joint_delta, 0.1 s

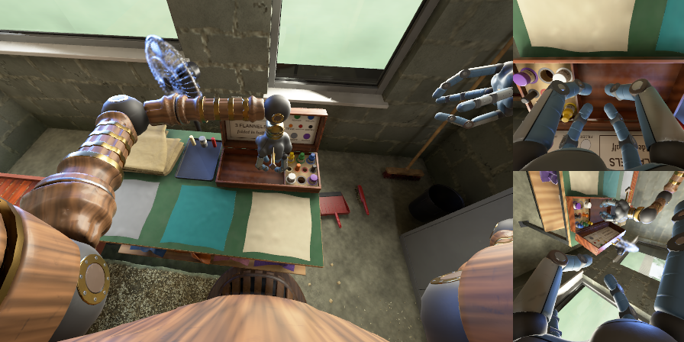R joints 69 57 -37 87 107 -115 -22, 608 -503 1243, 17 81 -56, 67 33 67, 40, tips 0 -30 179, 146 0 157, 0 30 179, -146 0 157. L joints 25 75 -96 109 73 -89 39, 569 -29 952, 0 -1 -100, -70 71 -1, 41, tips 0 30 178, 30 0 179, 0 -30 179, -30 0 179. Torso joints 398. Camera 105 0 1629, 53 4 -85, 7 -100 0

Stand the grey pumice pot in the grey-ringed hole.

R500500500500500500500499i500500501m500500500r500500500 L554505492514504503462502t500501500i501500500m500500500r500500500
